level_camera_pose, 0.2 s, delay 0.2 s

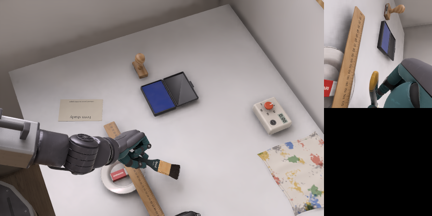R -10 1033 494, 60 78 -20, 24 6 97, 0, tips 15 36 122, 16 62 122, 7 33 70, -8 29 65, -17 31 57. Camera 1103, 3 84 54, 100 -4 0
R497758374560578480524506597000t500500500i500500500m500500500r500500500l500500500

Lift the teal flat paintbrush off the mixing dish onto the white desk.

R504759374568573497498506600000t502515495i502487497r500500498l501500501
